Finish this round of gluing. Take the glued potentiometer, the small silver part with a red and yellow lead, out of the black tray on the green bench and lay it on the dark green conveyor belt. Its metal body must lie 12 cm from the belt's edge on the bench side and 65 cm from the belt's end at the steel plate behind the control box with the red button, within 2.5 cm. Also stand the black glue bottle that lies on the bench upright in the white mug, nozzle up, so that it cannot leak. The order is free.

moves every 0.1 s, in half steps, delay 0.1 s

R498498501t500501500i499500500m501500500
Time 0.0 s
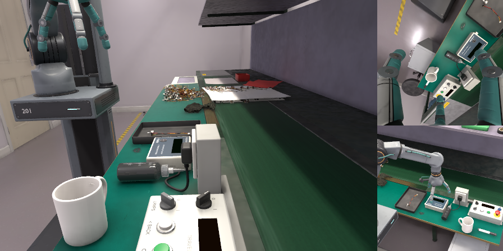C518 R436499399500600500600500499142t500418647i571541647m429541647e392411459

R501508513500494500500t500512500i490494500m510494500
R509522531500486500500
R517544557500474500500t500511499i491495499m509495499
R528562582500464500500t500507499i491495499m509495499
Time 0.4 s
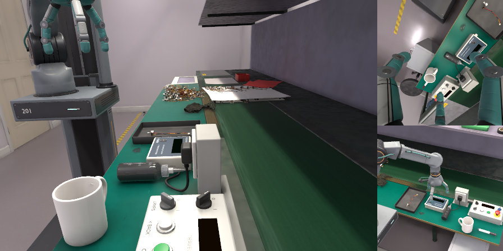C518 R437501401500600500600500502125t500429647i561535647m439535647e392411460

R532576600500456500500t500506500i490495500m510495500
R536584609500450500500t500505500i490494500m510494500
R537586613500448498500t500506500i489494500m511494500
R537588615500448498500t500507500i490494500m510494500
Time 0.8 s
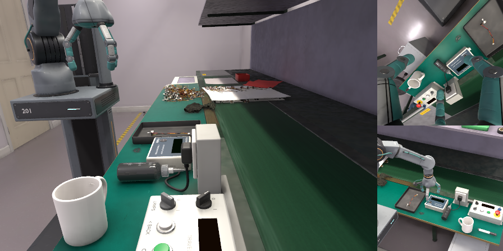C518 R442513416499600500597501526104t500437647i551529647m449529647e394410464

R537588615500448498500t500508500i490494500m510494500
R537588615500448500500t500508500i490494500m510494500
R537588615500448500500t500508500i490494500m510494500
R537588615500448500500t500509500i490494500m510494500
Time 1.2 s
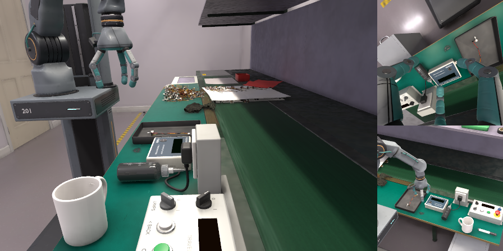C518 R448527434499600500586501552079t500446646i539522647m461522647e401411468

R537588615502448499500t500510500i490494500m510494500
R536590611502448499500t500512500i490494500m510494500
R533594606502448499500t500512500i490494500m510494500
R530600599500448498500t500512500i495497500m504497500
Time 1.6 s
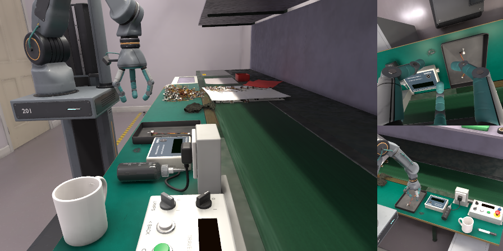C518 R455541452499600500568501574053t500459647i527516647m473516647e411415472

R528602591500448498500t500512500i496498500m504498500
R524606582500448498500t500503500
R520596566500456498500t500503499i492496498m508496498
R515580549502464499500t500505500i499499500m501499500
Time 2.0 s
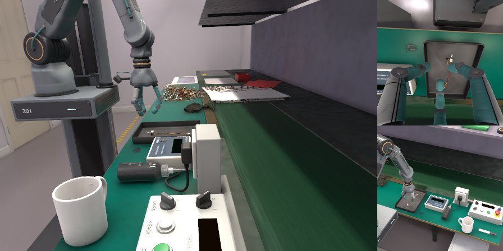C518 R459558466500600499544501590039t500470647i522513647m478513647e425423476

R509554531502476499500t500505499i495497498m505497498
Rt500510498i491495496m509495496
Rt500501501i502501501m498501501
Rt500500501
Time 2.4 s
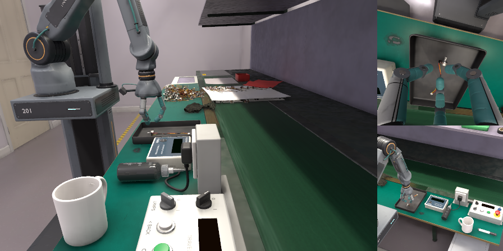C518 R461566471500600500532500595022t500477645i515509644m485509644e434430478

R498500500500500500500
hold
R498498500
hold
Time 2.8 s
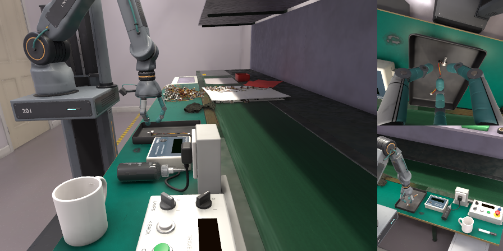C518 R461567471500600500532500595032t500475647i521512647m479512647e434430478

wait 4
R496496499
hold
hold
R498498500
hold
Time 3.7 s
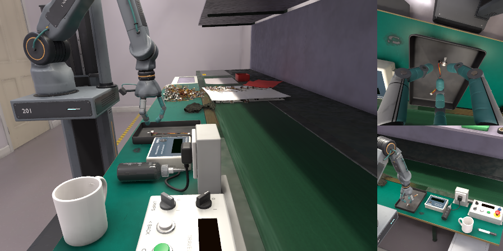C518 R461566471500600500532500595033t500475647i521512647m479512647e434430478

hold
R497516505500506500500
R495532513500512500500
R494550517500516500500
R496558518500516500500
R497556514500512500500
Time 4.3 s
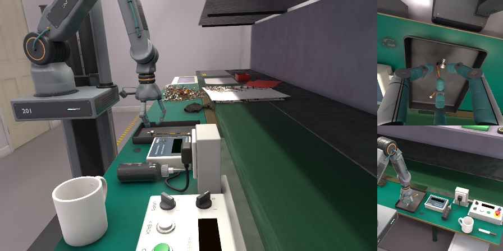C518 R461570473500600500536500593033t500475647i521512647m479512647e436433478

R498548508
R498530501
hold
R498504500
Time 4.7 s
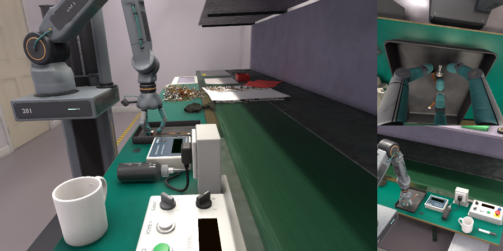C518 R460578474499600500541500591033t500475647i521512647m479512647e442439478

hold
Ri501501500
hold
Rt500505500i496498500m504498500
hold
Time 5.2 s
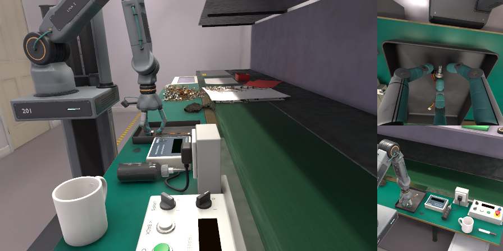C518 R460579474500600500541500591032t500476647i521512646m479512647e442440478

Rt500505500m504498500
Rt500505500i496498500m504498500
Rt500505500i496498500m504498500
Rt500505500i496498500m504498500
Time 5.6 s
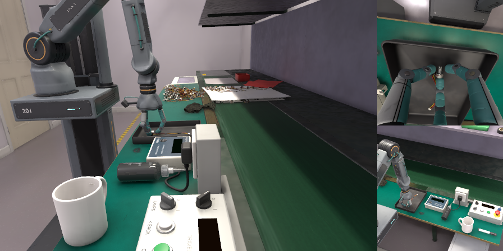C518 R460579474500600500541500591021t500482647i517510647m483510647e442440478

Rt500505500i496497500m504498500
Rt500505500i496497500m504498500
Rt500505500i496498500m504498500
Rt500499500i495498500m500499500
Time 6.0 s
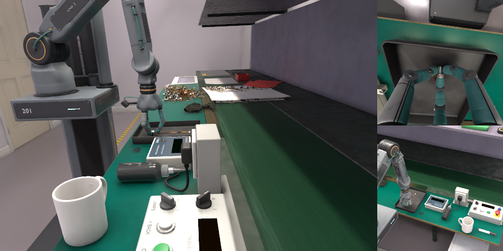C518 R460579474500600500541500591012t500487647i513507647m487508647e442440478

Rt500503498i496498497m505497497
Rt500508496i490495494m511493494
Rt500513493i486492490m517491490
Rt500513493m517490490
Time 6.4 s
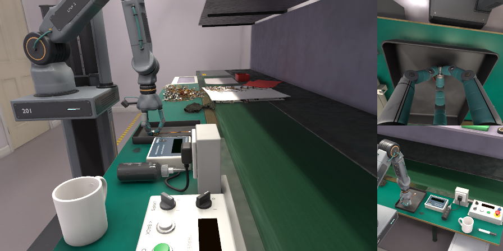C518 R460579474500600500541500591009t500489646i510505645m487507646e442440478

R498496500t500511494
R500476498i487495493
R505452497
R520426492499500498500
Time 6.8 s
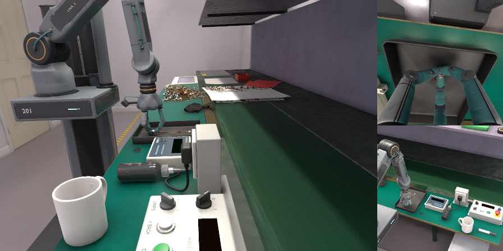C518 R461578474500600500541500591007t500490645i510504645m488507646e442439478

R538412488499500496500
R570424479498500491500
R599446472496500489500i488498494
R623474465497500487500
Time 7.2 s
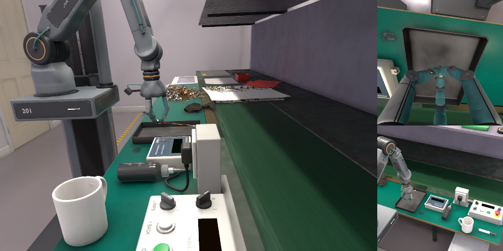C518 R467566472502600499541500591005t500491645i508503644m488508646e435431480

R636492462495500485500
R641500459496500483500i488499495m516488490
R643504459496500481500
R643506457496500481500
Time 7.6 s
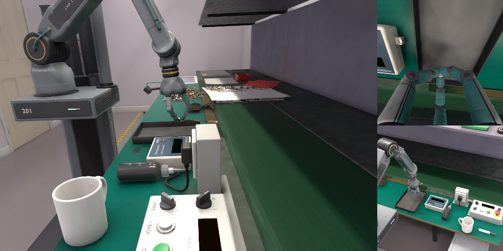C518 R489564466510599497541498591005t500492645i508503644m487508646e439435478

R643506459496500481500
R645506460494500480500
R645506460494500480500t499508496i489500495m517488489
R645506460494500480500
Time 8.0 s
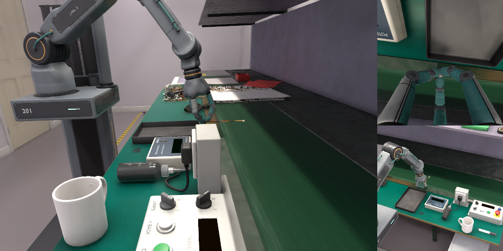C518 R512565460519598495541497591005t500492645i508503644m487507647e446445476

R643506459496500481500
R643506459496500481500
R641508459496500481500t499508496i489501495m518488488
R632518463496500483500
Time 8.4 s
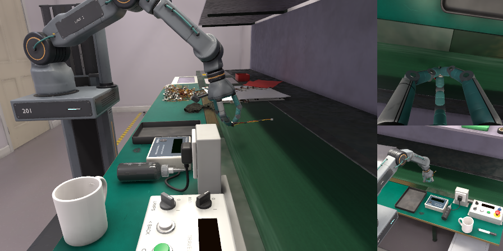C518 R535566453528596493540495591005t500492645i508504644m487507647e453460474

R616530467496500483500
R585548477
R557562484t499507496i489501495
R529560490
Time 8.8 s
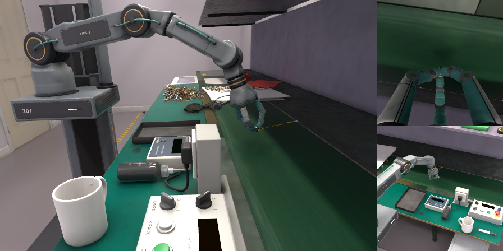C518 R553571448535593491540494591005t500492645i508504645m487507647e459481472

R513552495
R505530497t499507496i490502495m518488487
Rt499507496i490502496
R500504500499500498500t499507497m519488487
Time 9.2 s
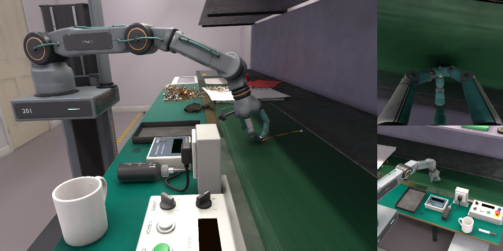C518 R556579447536593491540493591005t500492645i508504644m487507646e461495471

Rt499506497
Rt499506497
Rt498506496i490502496
Rt499505498i494500498m515490491
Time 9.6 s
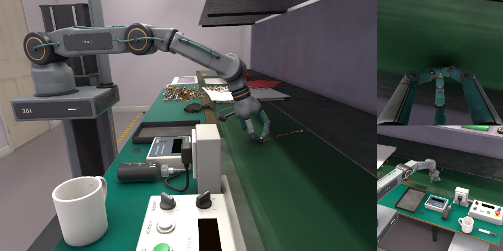C518 R556579447536593491540494591005t500492645i508505645m487507646e461495471

Rt500502499i497500499m505497497
Rt500499500i501501500m499501500
Rt500497500i503502500m497502500
Rt500495500i505503500m496502500
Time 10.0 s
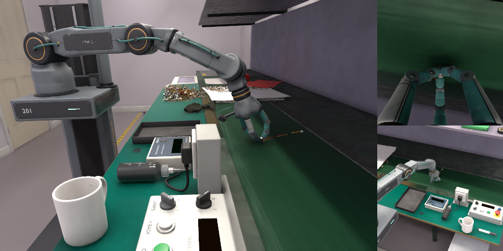C518 R556579447536593491540494591008t500491645i508505645m485509647e461495471

Rt500488501i510506501m494504499
Ri509505502m495503500
Rm499501500
R496496501t500497501i506503502
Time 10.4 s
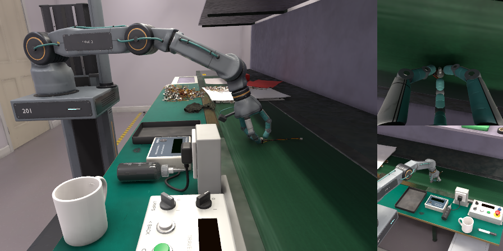C518 R556579447537593491540494591024t500480646i515509645m479512646e461495471

R487480503i506504502
R476458505i507504503
R458436503503504503500
R442424495505508505500i500500501
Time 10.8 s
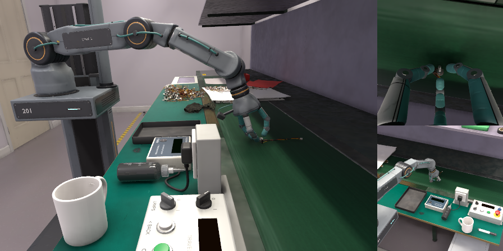C518 R554576448537593491540493591029t500478647i521512647m481511646e460490471

R419432477512516509500i498499499
R402444461517524514500
R392460444523530518500
R387472439524534520500
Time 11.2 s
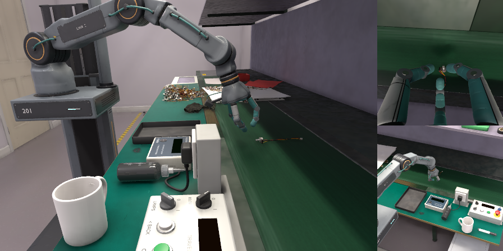C518 R542566445532595493548490587028t500478647i520511647m481511646e456472469

R386478435526536520500
R386480433526538522500
R386482433526538522500
R386482433526538522500
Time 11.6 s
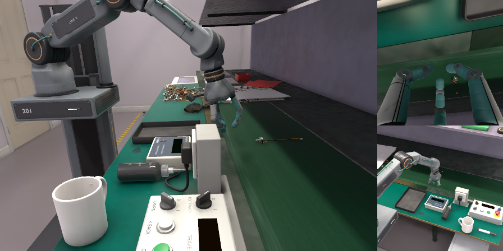C518 R524563435521598501565485574028t500478647i519511646m481511646e450461461

R386482433526538522500
R386480433526538520500
R386482433526536520500
R386482433526536520500
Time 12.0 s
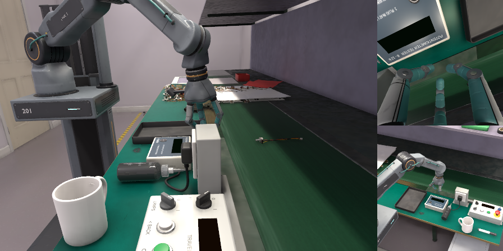C518 R507561425512599511581484557028t500478647i519511646m481511646e443457452

R384482432526536520500
R386482433526538522500
R391484432526538522500
R397488429526536522500
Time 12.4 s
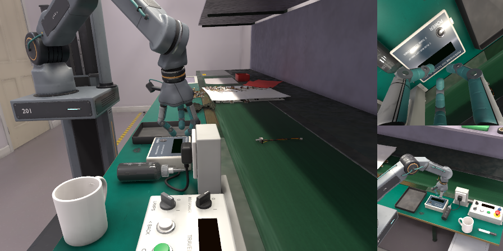C518 R489558414504597524592487537028t500478647i519511646m481511646e435454442

R413498422526536520500
R433508417524536520500
R462522409524536520500
R484534408522534520500
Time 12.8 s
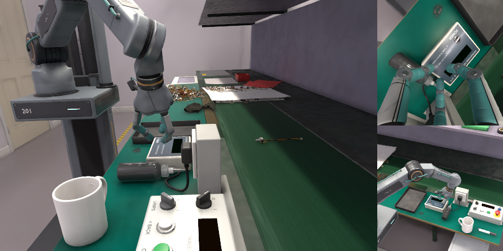C518 R476558402500593536598493517028t500478647i519511646m481511646e428459431

R502536418519528515500
R511534437514522511500
R509522463
hold
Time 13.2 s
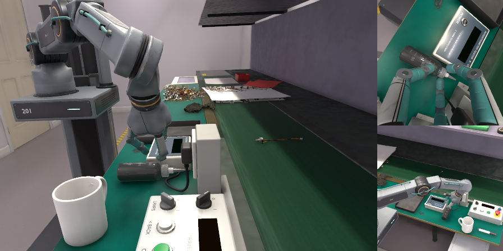C518 R476563390498589546600501502028t500478647i519511646m481511646e428485421

R501502496502502500500
hold
hold
hold
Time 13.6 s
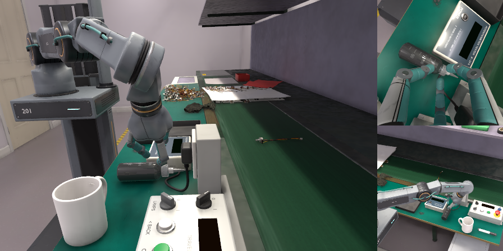C518 R476564389498588547600502500028t500478647i519511646m481511646e428497419

hold
Rt500492500i506503500m494503500
Rt500488502
Rt500485503i506503500m494503500
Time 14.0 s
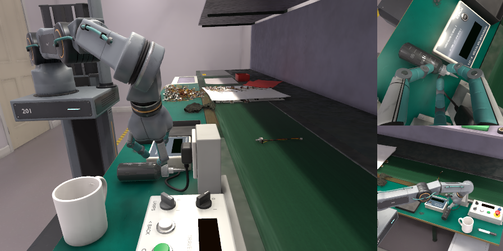C518 R476564389498588547600502500034t500474647i522512646m479512646e428497419

Rt500485502
Rt500485501m498501500
Rt500485500
Rt500485500
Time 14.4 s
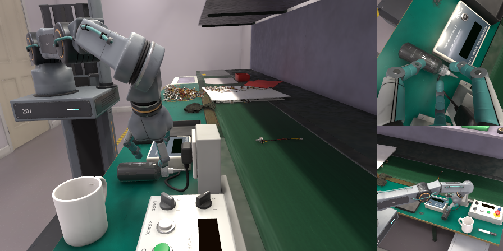C518 R476564389498588547600502500053t500456649i526515646m474515647e428497419

Rt500485499
Rt500485498
Rt500485497
Rt500485497
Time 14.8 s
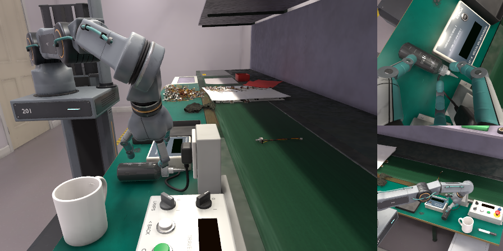C518 R476564389498588547600502500066t500437648i526515646m474515647e428497419

Rt500485496
Rt500485495
Rt500485494
Rt500486493
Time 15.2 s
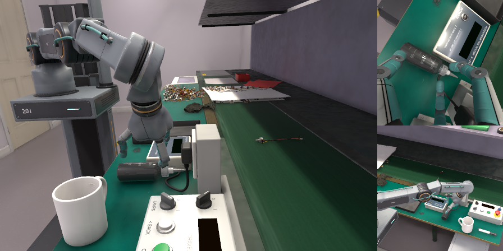C518 R476564389498588547600502500078t500418643i526515646m474515647e428497419

Rt500489495
Rt500492496
R497498503
Rt500496498
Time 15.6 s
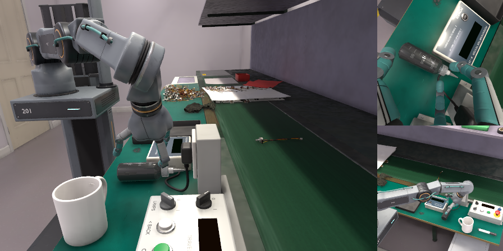C518 R476564389498588547600502500087t500405637i526515646m474515647e428497419

Rt500496499
hold
R500496502t500496498
Rt500495497
Rt500495497
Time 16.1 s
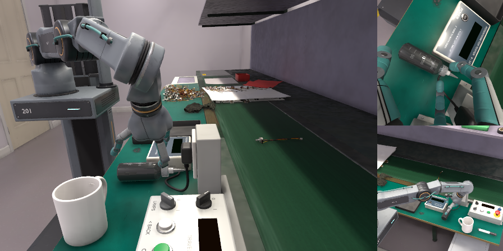C518 R476564389498588547600502500090t500400635i526515646m474515647e428496419

Rt500496498
Rt500496498
R500508502t500496497
R501528502499502498500t500495496
